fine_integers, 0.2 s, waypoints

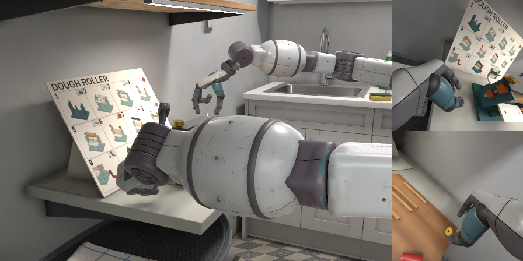R 916 -255 946, 4 0 -100, 97 24 4, 33, tips 21 21 153, 22 95 154, 9 54 93. L 697 469 923, -6 -86 -51, -95 -10 28, 24, tips 22 -36 153, 30 -80 155, 6 -80 155. Base. Camera 235 1229 1249, 43 -87 -23, -90 -44 0
91581,-25508,94623,19162,24538,422,3314,2131,2112,15310,2163,9503,15448,894,5430,9274,69709,46889,92251,17349,-13245,6881,2383,2154,-3572,15344,2981,-7992,15485,592,-7998,15468,0,0,0

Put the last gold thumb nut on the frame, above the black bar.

91528,-25554,94421,19161,24510,425,3347,2150,2040,15308,2166,9510,15446,891,5357,9228,69695,46874,92262,17346,-13246,6881,2390,2171,-3573,15350,2979,-8015,15490,593,-7969,15437,3,-14,-5
